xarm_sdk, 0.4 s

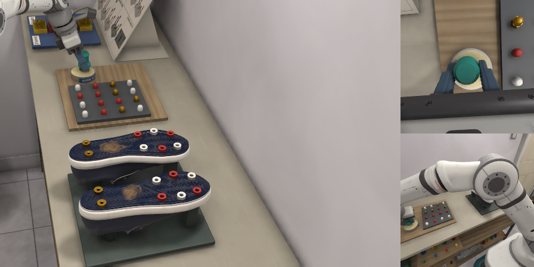R 455 561 839, 36 1 -93, 2 -100 0, 36. Base. Camera 281 -868 1663, 30 74 -60, 95 -31 10
arm.set_servo_cartesian([455.2, 561.4, 839.2, -179.8, -21.0, 1.3])
arm.set_gripper_position(279)
base.move(0.0, 0.0, 0.0)

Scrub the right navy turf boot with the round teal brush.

arm.set_servo_cartesian([443.4, 560.4, 838.1, -179.6, -20.8, 1.3])
arm.set_gripper_position(3)
